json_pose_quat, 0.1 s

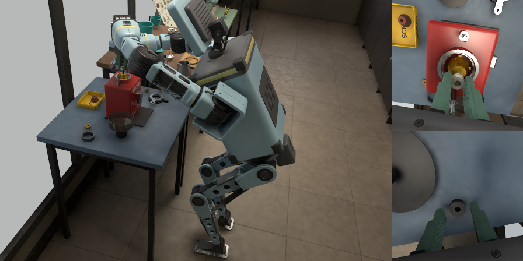R 681 -248 789, 1 1 -100, 100 0 1, 36. L 567 0 1030, 0 1 -100, -100 9 0, 18. Base. Camera -56 1448 1837, 13 -79 -59, -97 -23 9
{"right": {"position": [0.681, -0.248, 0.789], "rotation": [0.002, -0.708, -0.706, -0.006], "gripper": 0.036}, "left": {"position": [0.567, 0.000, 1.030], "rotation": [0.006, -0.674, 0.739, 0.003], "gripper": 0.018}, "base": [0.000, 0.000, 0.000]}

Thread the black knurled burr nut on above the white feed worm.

{"right": {"position": [0.681, -0.248, 0.780], "rotation": [0.001, -0.708, -0.706, -0.006]}, "left": {"position": [0.566, 0.000, 1.019], "rotation": [0.006, -0.586, 0.810, 0.003], "gripper": 0.000}}
